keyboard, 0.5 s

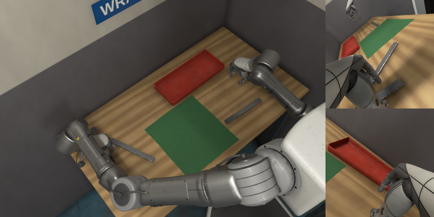R 307 1135 868, 0 100 0, -63 0 78, 25, tips 14 22 134, 17 79 135, 7 47 80, -11 44 72. L -278 1227 542, 0 100 0, -85 0 -53, 25, tips 14 -22 134, 16 -80 135, 7 -47 80, -10 -43 71. Base. Camera 1269, -2 85 53, 100 3 0

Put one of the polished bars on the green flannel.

R> w1 L> a19 f1 w38
